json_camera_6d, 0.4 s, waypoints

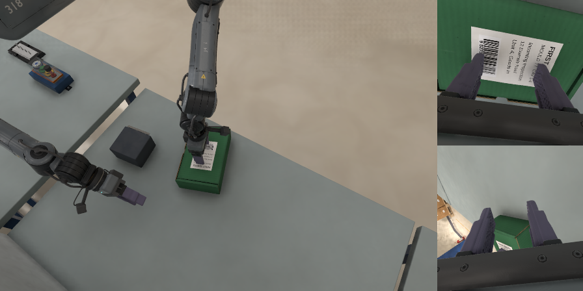R -253 169 842, 71 52 48, -63 15 77, 46. L -57 20 953, 8 48 88, -19 87 -46, 70. Base. Camera 932, -7 -48 -87
{"right": {"position": [-0.253, 0.169, 0.842], "rotation": [-0.329, 0.841, -0.430, -0.627, 0.146, 0.765], "gripper": 0.046}, "left": {"position": [-0.057, 0.020, 0.953], "rotation": [0.979, 0.132, -0.157, -0.191, 0.869, -0.457], "gripper": 0.070}, "base": [0.000, 0.000, 0.000]}

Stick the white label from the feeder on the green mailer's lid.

{"right": {"position": [-0.252, 0.169, 0.841], "rotation": [-0.329, 0.841, -0.430, -0.627, 0.147, 0.765], "gripper": 0.046}, "left": {"position": [-0.035, 0.030, 0.961], "rotation": [0.979, 0.133, -0.155, -0.190, 0.868, -0.458], "gripper": 0.070}, "base": [0.000, 0.000, 0.000]}
